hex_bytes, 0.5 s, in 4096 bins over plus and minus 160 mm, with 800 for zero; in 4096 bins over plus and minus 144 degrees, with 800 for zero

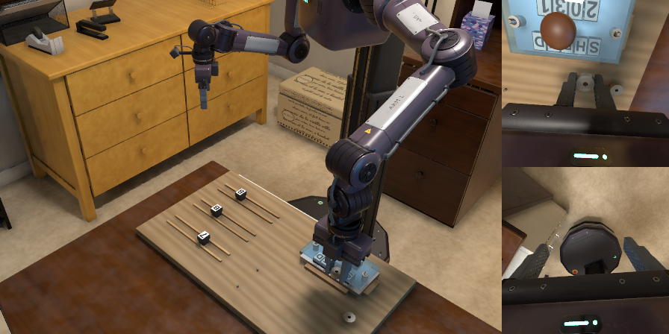R -140 764 1404, 0 100 0, -1 0 100, 110. L 189 807 711, 0 100 0, 74 0 -67, 25. Base. Camera 1656, 0 60 80, 100 -1 0

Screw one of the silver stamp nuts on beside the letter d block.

7FC8037FE800800800000AA642F614800801666DBD800800800
